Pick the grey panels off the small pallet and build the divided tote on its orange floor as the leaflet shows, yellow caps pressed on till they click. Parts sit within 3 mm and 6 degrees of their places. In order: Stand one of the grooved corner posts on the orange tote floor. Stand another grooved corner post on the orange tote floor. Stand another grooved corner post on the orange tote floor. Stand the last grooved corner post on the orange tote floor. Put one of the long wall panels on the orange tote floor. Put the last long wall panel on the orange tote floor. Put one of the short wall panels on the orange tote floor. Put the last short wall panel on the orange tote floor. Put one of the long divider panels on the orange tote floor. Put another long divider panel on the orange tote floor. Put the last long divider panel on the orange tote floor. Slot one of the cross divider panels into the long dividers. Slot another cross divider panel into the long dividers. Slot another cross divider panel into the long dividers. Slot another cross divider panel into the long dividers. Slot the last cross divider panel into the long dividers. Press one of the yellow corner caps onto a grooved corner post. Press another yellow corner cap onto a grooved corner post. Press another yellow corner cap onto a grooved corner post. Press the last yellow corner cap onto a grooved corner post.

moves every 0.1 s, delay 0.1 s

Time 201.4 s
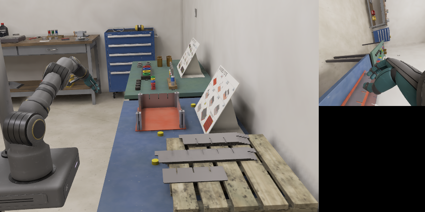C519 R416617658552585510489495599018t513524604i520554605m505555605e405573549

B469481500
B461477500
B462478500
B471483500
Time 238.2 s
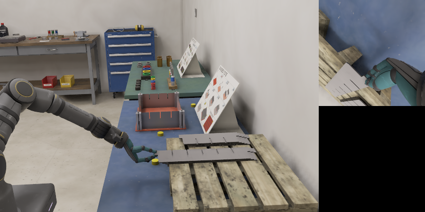C519 R493642524600500504500600500000t513533604i520543605m506544605e394572486

R493499499t501512496i498494498m499494497
R495499499t500504498i499498499m500498499
Rt500499500i500501500m500501500
Rt500499500i500501500m500501500
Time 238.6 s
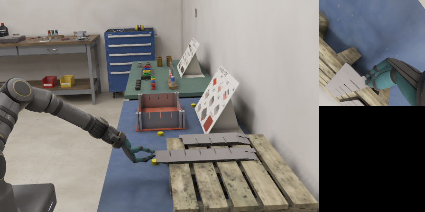C519 R491642524600500504500600500000t513532604i520544606m506544606e392572486

Rt500498500i500502500m500502500
Rt500498500i500502500m500502500
Rt500495499i500506499m500506499
Rt500497500i500507499m500507499
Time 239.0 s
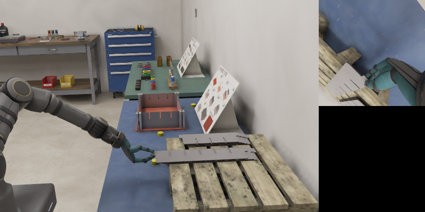C519 R491642524600500504500600500004t512530604i521547606m506547606e392572486

Ri500504499m499505499
Ri500502500m499501500
R501500499
R504500499
R507500499t500502500i499498500m500498500
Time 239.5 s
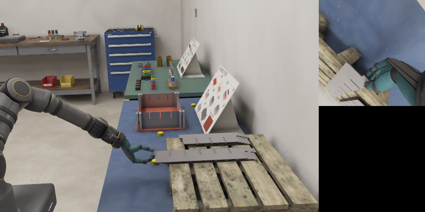C519 R491642524600500504500600500012t512527604i521552605m505552605e392572486

R507500499t500505500i499496500m500496500
Ri500496500m500496500
R502499499t500504500i500496500m500495500
R501499499t500504500i500496500m500495500
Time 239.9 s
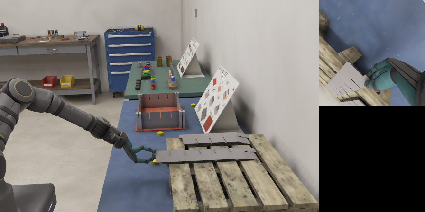C519 R493642524600500504500600500004t513531604i520549605m505548605e394572486

Rt500504500i500496500m500495500
Rt500502500i500495500m500500499
Rt500503499i500498500m500498499
Rt501509496i499497498m500495497
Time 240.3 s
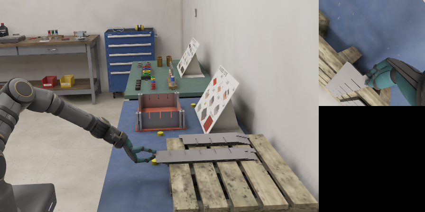C519 R493642524600500504500600500001t513533605i521546606m505546605e394572486

Rt502515494i498494497m499492497
Rt502516493i498493496m499492496
Rm499492496
Rt502515494i498493497
R500500501500498500500
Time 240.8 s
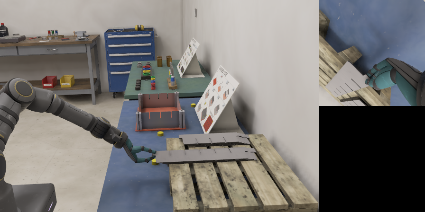C519 R493642524600500504500600500000t513534604i520545605m506545605e394572486

R500499504500495500500
R500499507501492500500
R500497508503492501500
R500493506509494501500
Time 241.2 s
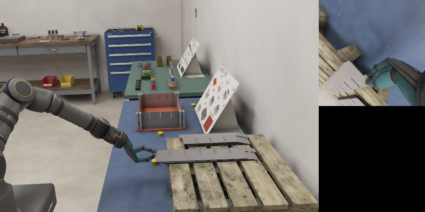C519 R493642525600500509500600500000t513534604i520545605m506545605e394572486

R500488503516498502500
R500483499524502502500
R500480497529505503500
R501480494532506503500
